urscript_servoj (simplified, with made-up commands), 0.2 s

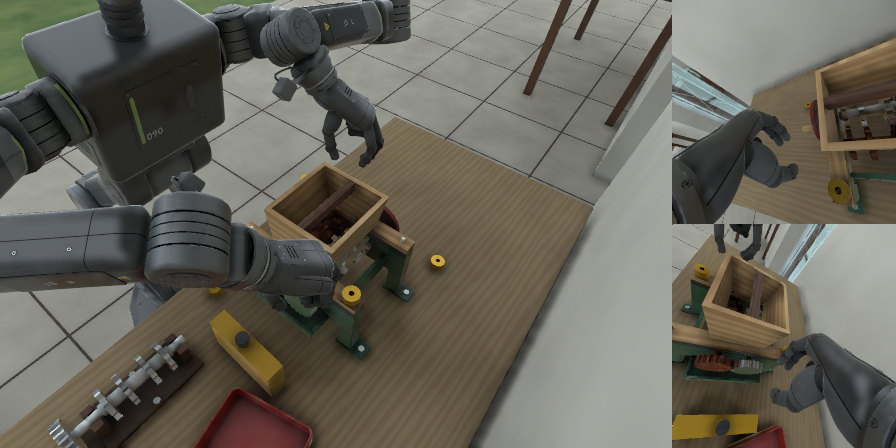R joints 121 41 -101 83 123 -62 -29, 572 -139 972, -1 0 -100, 40 92 0, 36, tips 15 21 124, 23 73 126, 6 72 125, -10 40 66, -22 40 59. L joints 111 36 -77 125 72 -115 106, 447 137 972, 1 -1 -100, -89 -45 0, 37, tips 15 -21 125, 23 -73 125, 6 -72 125, -10 -40 66, -22 -39 60. Torso joints 176. Base. Camera 781 -344 1455, -39 53 -76, 78 62 3
right: servoj([2.1140, 0.7181, -1.7598, 1.4455, 2.1443, -1.0885, -0.5096])
right: rq_move(159)
right: set_thumb([0.015, 0.021, 0.124])
right: set_index([0.023, 0.073, 0.126])
right: set_middle([0.006, 0.072, 0.125])
right: set_ring([-0.010, 0.040, 0.066])
right: set_little([-0.022, 0.040, 0.059])
left: servoj([1.9358, 0.6333, -1.3356, 2.1737, 1.2597, -2.0041, 1.8553])
left: rq_move(158)
left: set_thumb([0.015, -0.021, 0.125])
left: set_index([0.023, -0.073, 0.125])
left: set_middle([0.006, -0.072, 0.125])
left: set_ring([-0.010, -0.040, 0.066])
left: set_little([-0.022, -0.039, 0.060])
set_torso([0.176])
set_base([0.000, 0.000, 0.0000])

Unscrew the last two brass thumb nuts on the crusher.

right: servoj([2.0647, 0.5697, -1.7313, 1.2517, 2.1669, -1.1144, -0.5906])
right: set_thumb([0.015, 0.020, 0.124])
left: servoj([2.1522, 0.4645, -1.5392, 2.1472, 1.5269, -2.0059, 2.2934])
left: rq_move(156)
left: set_ring([-0.010, -0.040, 0.065])
left: set_little([-0.021, -0.039, 0.060])
set_base([0.000, 0.000, 0.0001])
